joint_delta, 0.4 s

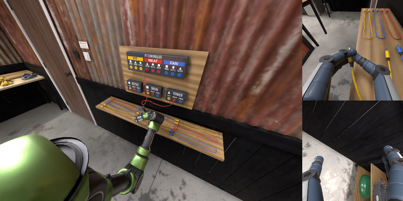R joints 6 -40 132 18 -63 27, 382 -245 738, 85 -24 -47, 23 -63 74, 126, tips 0 -75 146, 12 74 147, -12 74 147. L joints 1 20 103 -47 -78 148, 591 427 930, -14 86 -49, 99 10 -12, 0, tips 0 8 144, 12 0 143, -12 -13 148. Torso joints 491. Base. Head 27 34. Camera 110 41 1515, 73 38 -57, 46 -89 0

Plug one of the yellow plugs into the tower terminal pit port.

R500501500500500500500t500500500i500500500m500500500 L498431657674534339500t500492496i500503499m500518492 B500500500
